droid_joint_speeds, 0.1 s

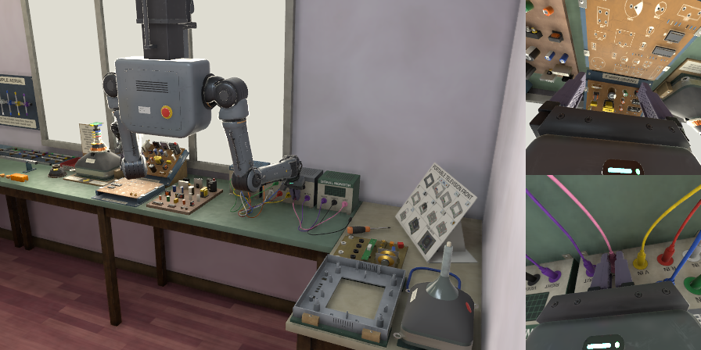R joints 1 6 15 88 -27 -66 15, 506 -353 55, 39 -1 -92, 2 100 0, 13. L joints -5 -10 33 124 53 -100 -87, 336 439 184, 39 -1 -92, 2 100 0, 94. Torso joints 528. Base. Camera -1499 -1006 887, 87 36 -33, 38 -92 0

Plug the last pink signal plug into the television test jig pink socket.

[0.00, 0.00, 0.00, 0.00, 0.00, 0.00, 0.00, 1.00, 0.00, 0.00, 0.00, 0.00, 0.00, 0.00, 0.00, 0.00, 0.000, 0.000, 0.000, 0.00]
